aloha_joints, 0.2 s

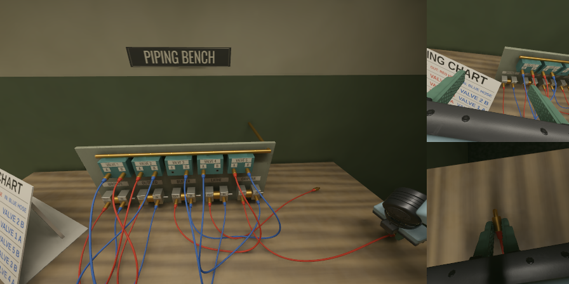R joints 111 77 -117 90 58 -69 105, 445 -638 880, 10 -49 -86, -98 -19 0, 15. L joints 81 129 -45 124 121 -41 -5, 360 515 1251, 83 -9 -55, -11 -99 0, 110. Torso joints 462. Base. Camera 169 0 1405, 87 0 -49, 0 -100 0
[1.410, 2.258, -0.790, 2.156, 2.108, -0.710, -0.085, 1.00, 1.942, 1.336, -2.043, 1.569, 1.013, -1.211, 1.839, 0.13, 0.462, 0.000, 0.000, 0.000]

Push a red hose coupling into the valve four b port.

[1.414, 2.259, -0.788, 2.155, 2.112, -0.713, -0.087, 1.00, 2.068, 1.386, -2.060, 1.685, 1.019, -1.307, 1.798, 0.00, 0.461, 0.000, 0.000, 0.000]
